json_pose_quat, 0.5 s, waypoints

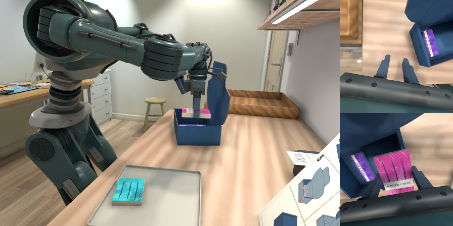R 449 -80 118, 0 -1 -100, -8 -100 1, 69. L 431 223 138, 42 -20 -89, -47 -88 -2, 30. Base. Camera 333 -884 345, 2 96 -28, 100 -2 2
{"right": {"position": [0.449, -0.080, 0.118], "rotation": [0.004, 0.999, -0.042, 0.001], "gripper": 0.069}, "left": {"position": [0.431, 0.223, 0.138], "rotation": [0.046, 0.942, -0.237, 0.232], "gripper": 0.030}, "base": [0.000, 0.000, 0.000]}

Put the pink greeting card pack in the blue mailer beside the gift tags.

{"right": {"position": [0.458, -0.031, 0.037], "rotation": [0.000, 1.000, 0.014, 0.001], "gripper": 0.066}, "left": {"position": [0.431, 0.224, 0.138]}}
